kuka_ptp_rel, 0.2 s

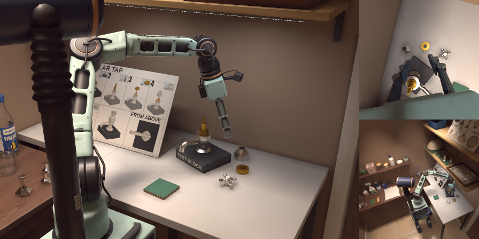R joints 49 48 -84 90 44 69 15, -118 -532 145, -25 -14 -96, -52 86 1, 59. Torso joints 239. Base. Camera -587 586 689, 46 -80 -39, -86 -50 0

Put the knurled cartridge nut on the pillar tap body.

PTP_REL {A1 11.55, A2 0.20, A3 8.32, A4 -3.97, A5 1.39, A6 2.82, A7 -8.21}
